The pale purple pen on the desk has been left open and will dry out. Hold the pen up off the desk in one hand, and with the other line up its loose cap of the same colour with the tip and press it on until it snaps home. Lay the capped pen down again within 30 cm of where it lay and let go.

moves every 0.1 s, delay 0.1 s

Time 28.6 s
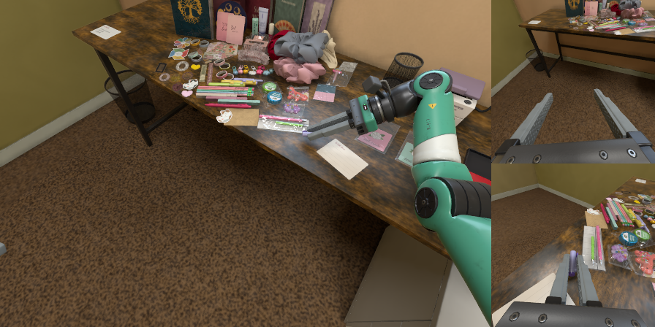C555 R539609353419558511513500599013e581586289 L393595279517558580598500480080e426588201

R473484533500519501500
R470487539500519501500
R470490540500518500500
R472493537501517500500
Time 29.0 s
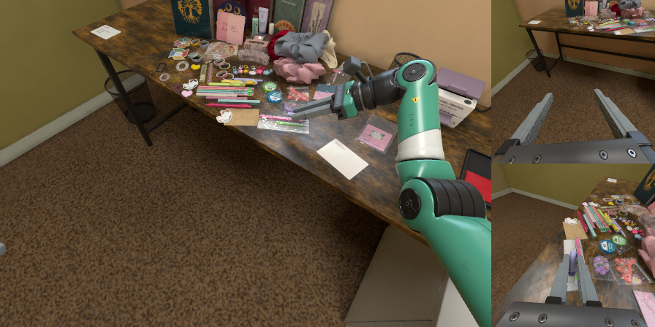C555 R529604366423557529536501593013e574583290 L393595279517558580598500480080e426588201

R477495531501515500500
R483497523501512500500
R490498515500508500500
R495500507
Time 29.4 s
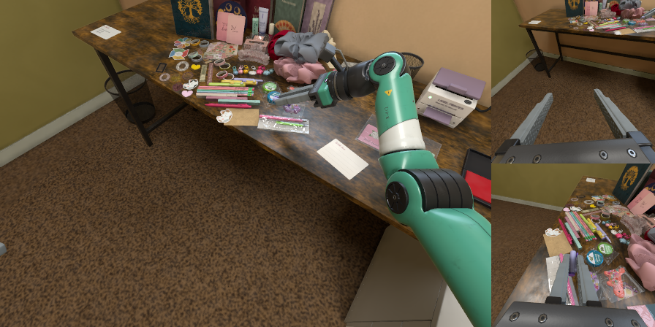C555 R522603375429557541550500587013e568580291 L393595279517558580598500480080e426588201

R499500502500502500500
hold
R500500500
hold
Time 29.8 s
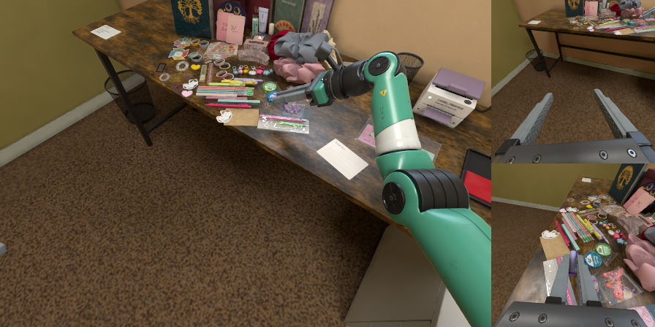C555 R521603376430557542552500586013e568581291 L393595279517558580598500480080e426588201

hold
hold
B501501498
B502504493
B505508486
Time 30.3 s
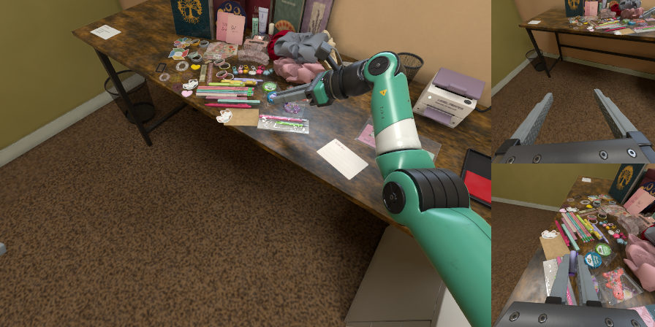C555 R521603376430557542551500586013e568580291 L393595279517558580598500480080e426588201

B507512479
B510516472
B513520464
B515524457
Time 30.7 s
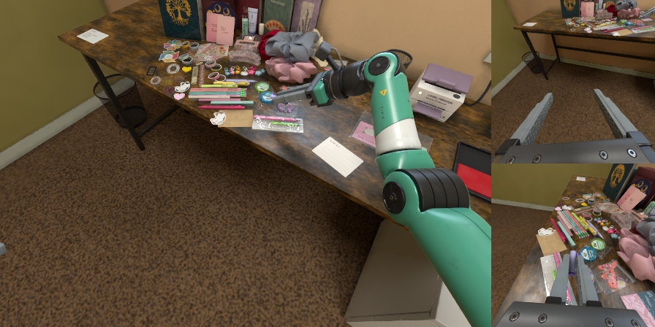C555 R521603376430557542551500586013e568580291 L393595279517558580598500480080e425588203

B517528451
B520531445
B522533440
B524536435
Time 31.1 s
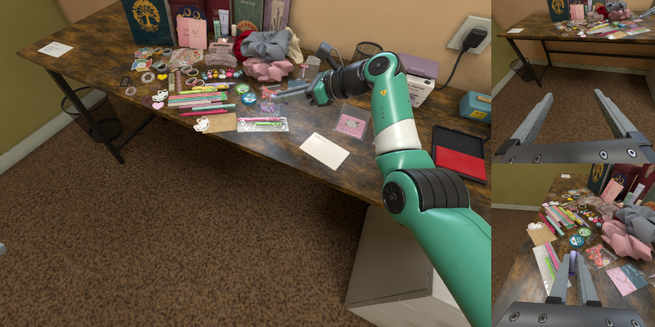C555 R521603376429557542551500586013e568580290 L393595279517558580598500480080e424588204

B526538430
B528540426
B529542423
R499500501500500499500 B530544420
